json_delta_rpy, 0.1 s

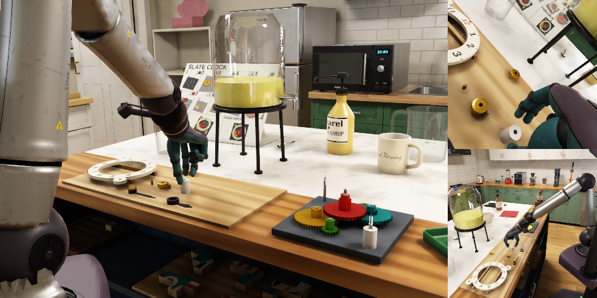R 337 417 54, 2 4 -100, 56 83 5, 35, tips 15 22 124, 24 72 126, 6 72 125, -10 40 66, -21 39 60. Base. Camera 187 -543 359, 24 94 -25, 97 -26 -3

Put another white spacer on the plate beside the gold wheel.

{"arm": {"position": {"x": 0.1, "y": -0.5, "z": -2.6}}}
